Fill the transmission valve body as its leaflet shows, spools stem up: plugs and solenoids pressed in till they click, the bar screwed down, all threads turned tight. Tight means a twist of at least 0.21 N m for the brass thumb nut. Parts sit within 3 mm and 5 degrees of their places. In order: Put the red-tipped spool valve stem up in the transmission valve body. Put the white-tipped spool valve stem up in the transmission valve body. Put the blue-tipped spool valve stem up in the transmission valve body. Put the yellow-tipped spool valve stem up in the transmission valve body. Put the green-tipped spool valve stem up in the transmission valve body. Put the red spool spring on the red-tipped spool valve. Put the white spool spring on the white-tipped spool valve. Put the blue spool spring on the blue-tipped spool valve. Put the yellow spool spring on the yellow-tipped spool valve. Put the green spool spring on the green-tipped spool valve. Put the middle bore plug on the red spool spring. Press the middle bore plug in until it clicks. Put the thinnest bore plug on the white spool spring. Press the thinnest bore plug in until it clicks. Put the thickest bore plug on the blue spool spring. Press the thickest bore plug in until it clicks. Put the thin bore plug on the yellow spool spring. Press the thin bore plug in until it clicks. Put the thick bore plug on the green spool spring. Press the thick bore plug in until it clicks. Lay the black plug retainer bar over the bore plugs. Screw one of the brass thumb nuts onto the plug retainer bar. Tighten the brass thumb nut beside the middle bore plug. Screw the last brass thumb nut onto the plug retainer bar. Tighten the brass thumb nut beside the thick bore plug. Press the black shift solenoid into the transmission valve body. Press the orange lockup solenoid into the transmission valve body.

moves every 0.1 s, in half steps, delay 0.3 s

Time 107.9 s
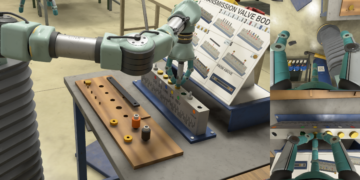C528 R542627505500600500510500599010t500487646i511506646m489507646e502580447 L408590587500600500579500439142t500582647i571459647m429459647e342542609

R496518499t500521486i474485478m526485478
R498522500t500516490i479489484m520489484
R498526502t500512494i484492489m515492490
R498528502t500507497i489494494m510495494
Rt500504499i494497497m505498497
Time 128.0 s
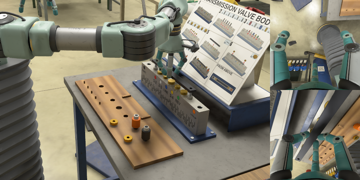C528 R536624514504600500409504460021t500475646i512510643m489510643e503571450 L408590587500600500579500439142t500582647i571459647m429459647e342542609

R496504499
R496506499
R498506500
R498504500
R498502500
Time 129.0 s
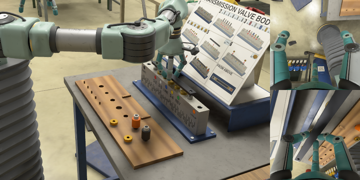C528 R536627514504600501409504459021t500475646i512510643m489510643e503572450 L408590587500600500579500439142t500582647i571459647m429459647e342542609

R496510499
R496510499t500508498i498496499m502496499
R496506499t500503499i499499499m501499499
Rt500499500i501500500m499500500
Rt500498500i502501500m498501500
Rt500497499i503501500m497501500
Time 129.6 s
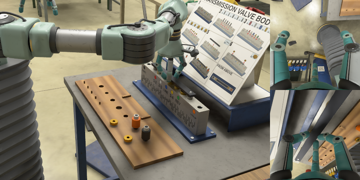C528 R536629514504600501409504459021t500475646i512510643m488510643e503573450 L408590587500600500579500439142t500582647i571459647m429459647e342542609

Rt500497499i503501500m497501500
Rt500498500
Rt500501501i507502502m493502502
Ri508502502m492502502
Rt500501500i507502502m492502502
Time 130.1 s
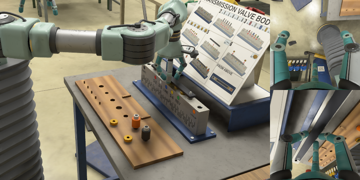C528 R536629514504600501409504459028t500471646i515512643m486512643e503574449 L408590587500600500579500439142t500582647i571459647m429459647e342542609

Ri505501502
Ri503501501m497501501
hold
hold
R493480495500498500500
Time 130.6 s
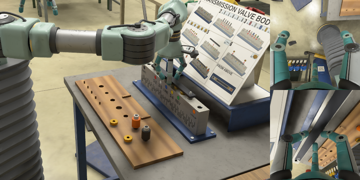C528 R536629514504600501409504459039t500471647i523514646m477514646e503574449 L408590587500600500579500439142t500582647i571459647m429459647e342542609

R484464487500488500500
R464462472498452500500t500504499i495497499m504497499
R442474456496414499500t500508498i491494497m508495497
R428490444494380499500t500500501i501500500m499500500
R423500439494362501500t500497501i504502501
R422506441494354501500
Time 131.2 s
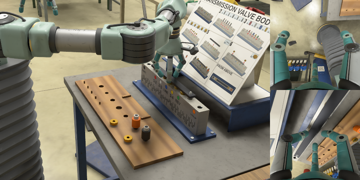C528 R534626513504600502412504452039t500472646i524514646m476514646e502572447 L408590587500600500579500439142t500582647i571459647m429459647e342542609

R424510441494352501500m498501501
R426512444496352501500
R426514442495352503500
R424516441495352503500
R426518442496352501500
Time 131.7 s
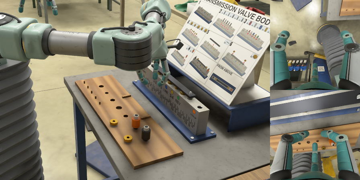C528 R519626501504600501486501401039t500472647i524514646m476514646e499571432 L408590587500600500579500439142t500582647i571459647m429459647e342542609

R426520444496352501500
R426520444498352502500
R426522444498352502500
R428524444498358502500
R433528449498386502500
